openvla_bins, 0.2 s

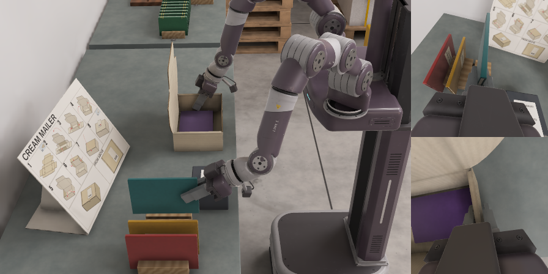R -32 -122 2005, -44 72 53, 2 -58 81, 20. L -47 150 1403, -85 42 33, 2 -59 80, 13. Base. Camera 1103, -3 -81 -58

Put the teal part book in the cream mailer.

127 128 128 128 128 127 0 129 126 128 128 128 128 0 128 128 128
